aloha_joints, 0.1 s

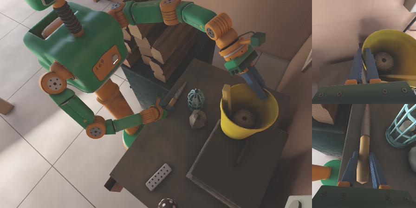R joints 32 13 -63 77 -117 54 -50, 319 88 27, -2 64 -76, 100 3 0, 27. L joints 101 20 -85 43 -100 50 20, 650 130 383, 79 -20 -58, -17 -98 10, 8. Torso joints 941. Camera 608 -222 870, -37 30 -88, 81 57 -15
[1.771, 0.342, -1.492, 0.755, -1.741, 0.867, 0.351, 0.10, 0.553, 0.222, -1.099, 1.344, -2.034, 0.938, -0.875, 0.34, 0.941]

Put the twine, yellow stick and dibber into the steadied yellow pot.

[1.767, 0.339, -1.492, 0.748, -1.742, 0.861, 0.346, 0.07, 0.655, 0.235, -1.109, 1.410, -2.003, 1.074, -0.869, 0.22, 0.941]
